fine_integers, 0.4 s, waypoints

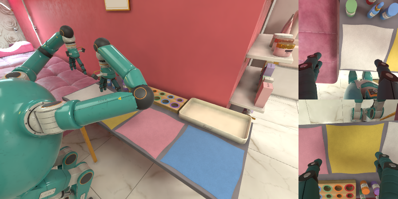R 389 -203 133, 0 0 -100, -1 100 0, 126, tips 0 -75 146, 12 73 147, -12 73 147. L 428 181 160, 0 0 -100, 1 -100 0, 126, tips 0 75 146, 12 -73 147, -12 -73 147. Base. Camera 14 -749 503, 65 52 -55, 61 -79 -2
38901,-20291,13306,-172,31391,-5,12610,0,-7467,14560,1151,7339,14677,-1152,7339,14677,42835,18134,16002,31412,184,-2,12610,0,7457,14553,1152,-7343,14665,-1152,-7343,14665,0,0,0

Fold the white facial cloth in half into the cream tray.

39044,-18512,12998,-1975,31332,-28,9800,0,-5823,14506,1151,5460,14624,-1152,5460,14624,42708,18220,15092,31355,1993,10,9729,0,5824,14588,1151,-5379,14702,-1152,-5379,14702,-50,17,1
